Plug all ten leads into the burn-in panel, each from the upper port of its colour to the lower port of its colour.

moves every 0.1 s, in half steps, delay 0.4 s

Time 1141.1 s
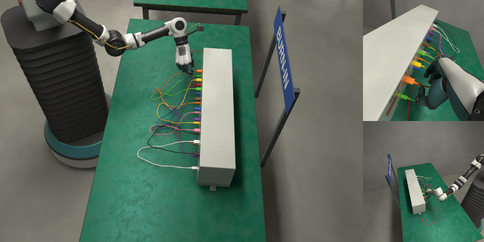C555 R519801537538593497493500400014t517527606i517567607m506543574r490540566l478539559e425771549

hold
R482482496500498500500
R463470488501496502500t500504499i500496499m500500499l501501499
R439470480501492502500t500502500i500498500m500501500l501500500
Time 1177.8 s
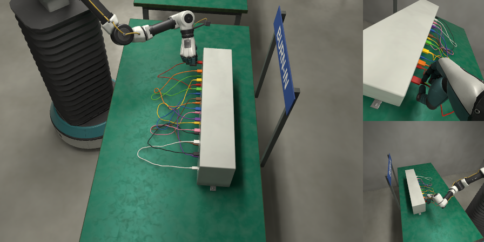C555 R523804552530595496487500401003t517531606i519553608m506544574r490540566l479539560e434766558

Rt502519488i504482487m500500497l500500498
Rt503520487i505481486m500500497r500500497l500500498
Ri505481485m500500497l500500498
hold
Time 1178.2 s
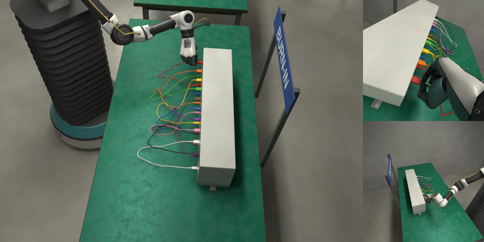C555 R523804552530595496487500401000t518537606i519552607m506544570r490540562l479540556e434766558

Rt503521486m500500497r500501497l500501498
hold
R500496500
R502494500501500504500i505480484m500501498r500501499l500501499
R504494499505498503500
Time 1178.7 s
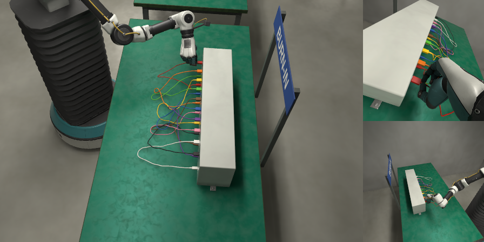C555 R523804552530595496487500401000t518537606i519552608m507544566r490540559l479540553e434766558

R506494499
R508494497498500502500r499501499
R508492501492502503500
R510494502498506500500
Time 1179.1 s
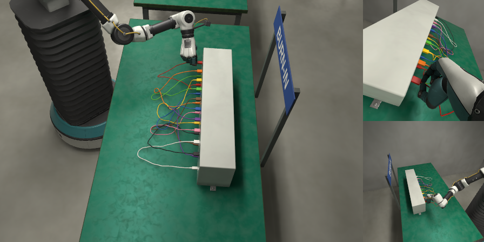C555 R523804552528596496487500401000t517537607i519552609m507544563r490542557l478542551e434766558

R509496505505506495500
R510496501501502492500
R510496501493496493500
R512496500498494498500
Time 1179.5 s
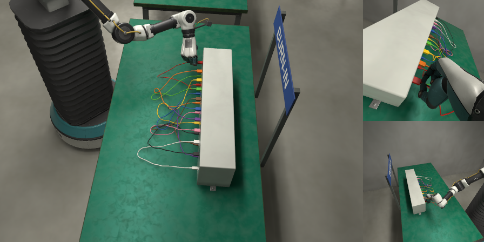C555 R524804552526596495487499401000t517537606i519552609m507545563r490542556l478542551e435765560

R514494500506494501500
R514492500503498504500
R515492504495502505500
R515494506494504501500
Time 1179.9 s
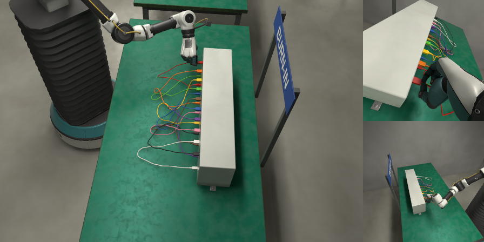C555 R524804552530595494486499401000t516538606i519552609m507545563r490543556l478542551e435766560

R515494504501504496500
hold
R516494502501498496500
hold
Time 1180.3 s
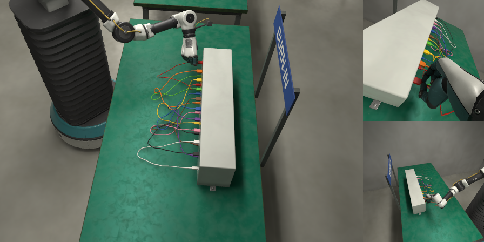C555 R524804552526596495487498401000t516538606i519552609m507545563r490543556l478542551e436765561

hold
R512496502500498498500
R509496503
R504496501
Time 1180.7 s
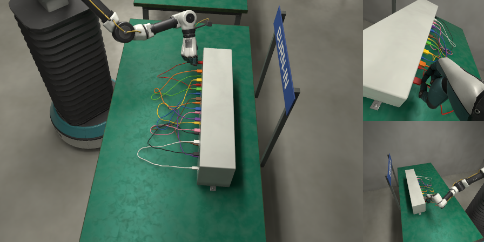C555 R524804552528596496486500401000t516538606i519552609m507545563r490543556l478542551e436765561

R500496502
R498498502
R496498503
hold
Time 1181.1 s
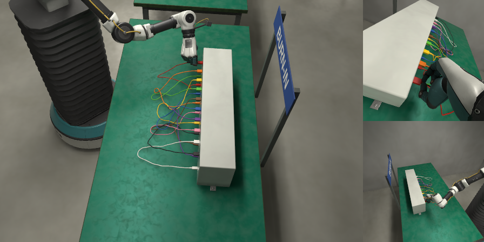C555 R524804552528596496487500401000t516538606i519552609m507545563r490543556l478542551e436765560

hold
hold
Rt503514491i503487489m500500502r500499502l501499501
Rt501501498i500503496m500500505r500498506l501499503
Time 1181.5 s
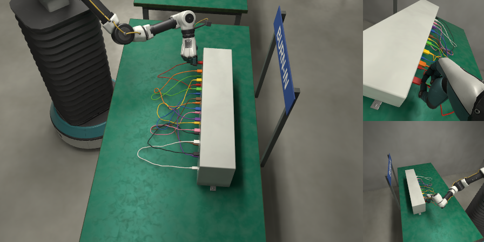C555 R524804552529596496487500401000t516538606i519552609m507545563r490543556l478542551e435766559

Rt501491501i499514499m500498508l501498507
Rt500488502i498515499m500499509r500499504
Rt500488503i498513501r500500502
Rt500495500i499505500m500500504r500500502l500499502
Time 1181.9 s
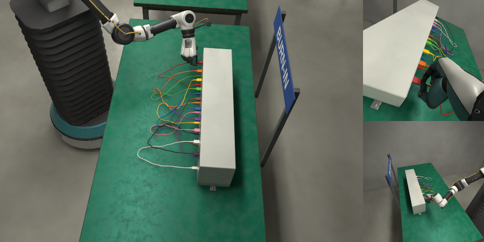C555 R524804552529596496487500401000t517538606i519552609m507545563r490542556l478542551e435766559

Ri500501500r500500502
R496494501i500499500r500500502l500500501
R492486501500500498500t500501499r500500502
R484478502499498494500r500500502
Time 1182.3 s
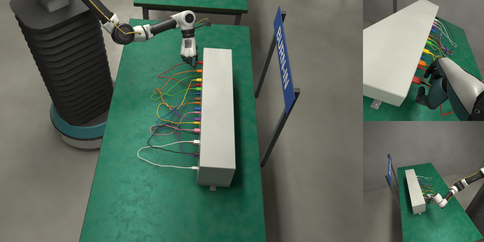C555 R524804552528596496487500401014t517526608i517568607m507543573r490540563l479540558e435766559

R480478501498492488500
R478484499498490484500
R480492501500490484500
R484494502500492488500
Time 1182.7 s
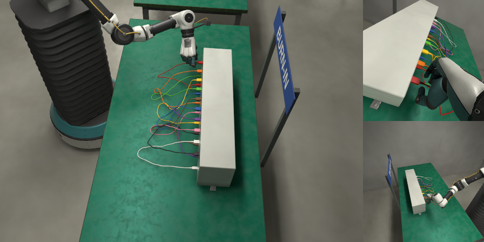C555 R523803552529596496487500401014t517527606i517567607m507543574r490540565l478539559e434766558

hold
R496496503500498498500
hold
hold
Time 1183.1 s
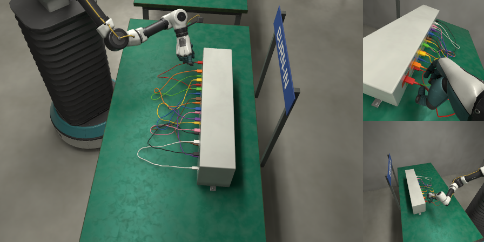C555 R519801552539592497493500400013t517527606i517567607m507543574r490540566l478539559e429765548

hold
Rt500504500i500495500
R500496502
Rt500504500
Ri500495500
Rt500502500
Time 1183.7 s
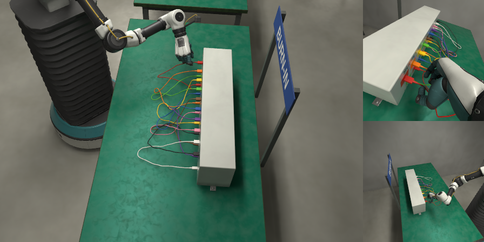C555 R519801552541591498495500400013t517527606i517567607m507543574r490540566l478539559e427764545

Rt500498500i501495500
Rt500496500i501495500
Ri501495500
Rt500498500i500495500
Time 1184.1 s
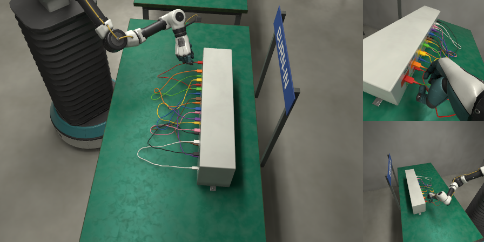C555 R519801552541591498495500400007t517531606i518563608m507543574r490540566l478539559e427764546

Ri500495500
Rt501506498i501496497m500500499r500500499
Rt500504500i500498500m499500500r501500500
Rt500504500r500500501
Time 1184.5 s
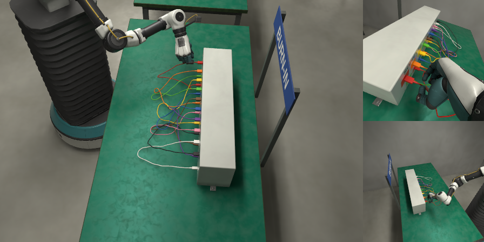C555 R519801552541591498495500400006t517529606i519557608m507543574r490540566l478539559e427764546

Rt500504501r500500501
Rt500504500
Rt500505500m500501500
Rt500494500i499514500
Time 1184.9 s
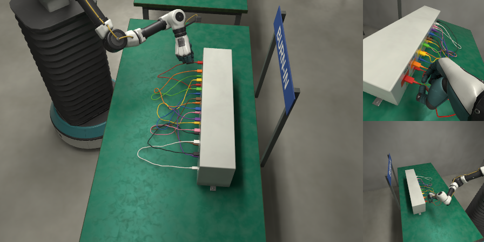C555 R519801552541591498495500400000t518532605i520551606m506543574r490540566l478539559e427764546

hold
hold
hold
hold
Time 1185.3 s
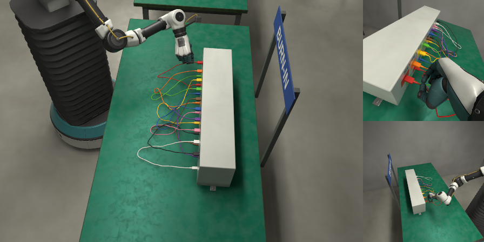C555 R519801552541591498495500400000t518536606i519551608m506543574r490540566l478539559e427764546

hold
R504500499500500502500
R514508500501500510500
R522514501500500514500
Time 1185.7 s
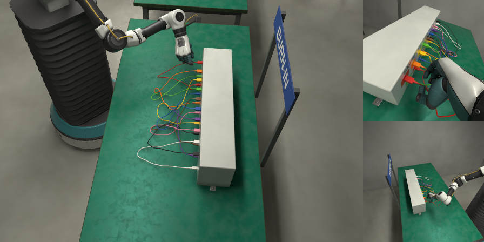C555 R519801552541591498495500400010t518529606i518565608m506544574r490540566l478539559e427764546

R524514500500500514500
R516510502500500512500
hold
hold
hold
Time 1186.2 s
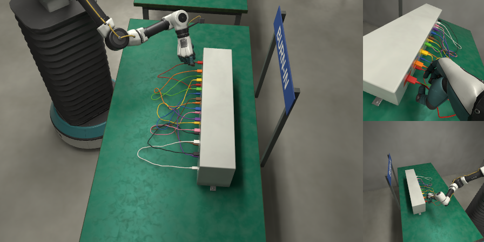C555 R522802552535594498495500400010t518529606i518565608m506544574r490540566l478539559e430765551

R498496500
hold
hold
R498496500500506500500
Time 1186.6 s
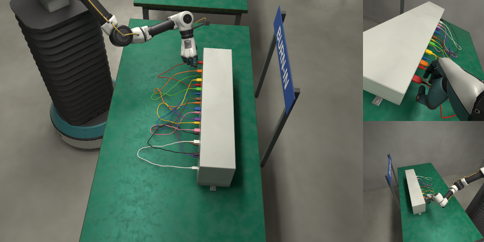C555 R524804552530595498495500400010t518529606i518565608m506544574r490540566l478539559e433766555

R496496501500510500500
R496496501500512498500
R496498501500510498500
R496498501500506500500
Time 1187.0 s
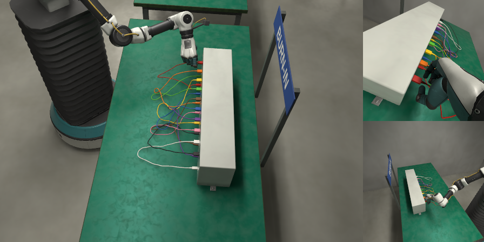C555 R524804552530595498495500400010t518529606i518565608m506544574r490540566l478539559e433766556

hold
hold
Rt500505500i500495500
hold
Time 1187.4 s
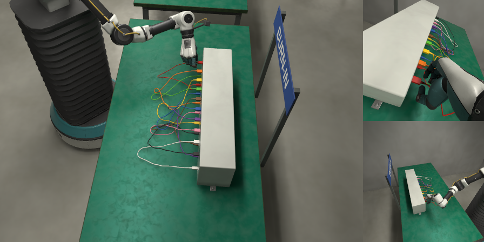C555 R524805552531595496487500401010t518529606i518565608m506544574r490540566l478539559e434766558

Ri500494500
Ri501494499
Ri501494499
Rt500501500i501495500
Rt500502500i500495500
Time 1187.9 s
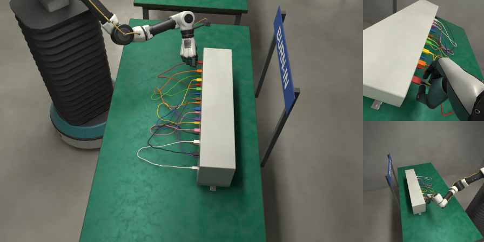C555 R523805552530595496487500401006t518533606i518562608m506544574r490540566l478539559e434766558

Rt500503500i500495500
Rt500504500
Ri500500499
Rt500504498i501495497m500500499r500500499
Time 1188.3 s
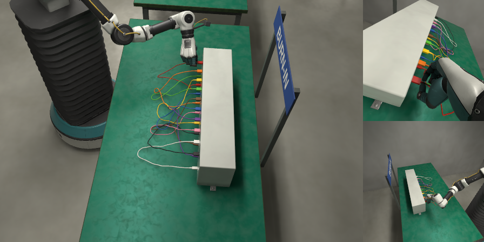C555 R523805552530595496487500401000t518534606i519556608m506544574r490540566l478539559e434766558

Rm500500498r500500498l501500499
Rr500500497l501500498
Rm500500498
Rt500504497i501495497
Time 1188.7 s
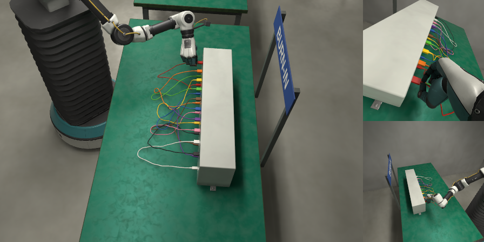C555 R523804552530595496487500401000t518537607i519553609m506544574r490540566l478539559e434766558

Rt500505497i501494497r500501499l500500499
Rm500500499r500501498
Rt501506497i502493497m500500498l500500499
Rt501507496i502492496
R502494502500500502500
R509492503499500504500t500509495i498491494m500500499r500500499l500501499
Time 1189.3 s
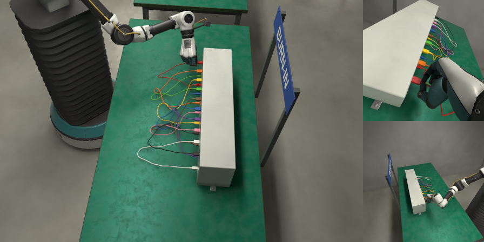C555 R523805552530595496487500401000t517537606i519552608m506544571r490540563l479540557e434766558

R517488506497498505500
R517490506498500502500t501511495i497491494m500500499
R515492506506502497500t502510495i499490493m500500499r500501499l500500499
R515494504505502493500t503511494i500489492
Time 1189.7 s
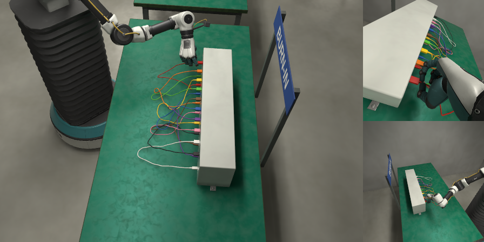C555 R522805551529596495486500401000t519537606i525551609m506544569r490541562l479540556e434766558

R512494502497498492500
R514494502495494495500t504512494i503487492m500500499r500500499
R516492500502492500500
R518492499506496501500t504513493i503486491m500500499r500500499l500500499
